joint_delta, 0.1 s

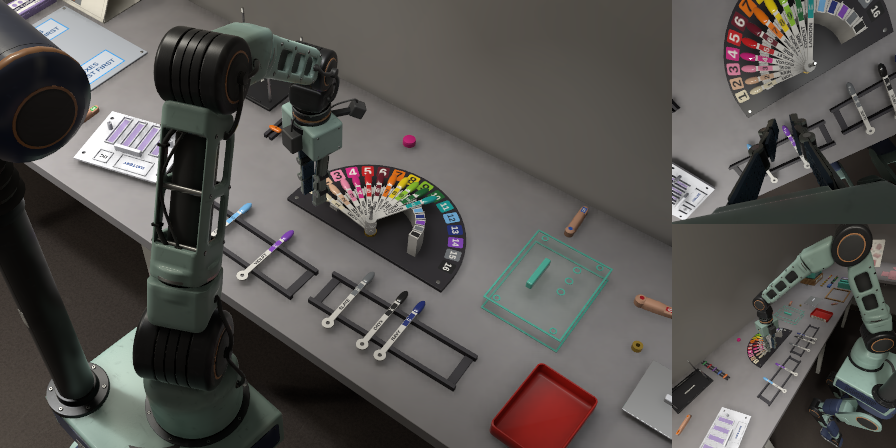R joints -31 24 -9 107 5 48 29, 455 187 116, 1 1 -100, -18 -98 -1, 23. Torso joints 310. Base. Camera -277 -563 1238, 47 45 -76, 69 -72 0

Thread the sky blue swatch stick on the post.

R448476519536484490533500 B500500500
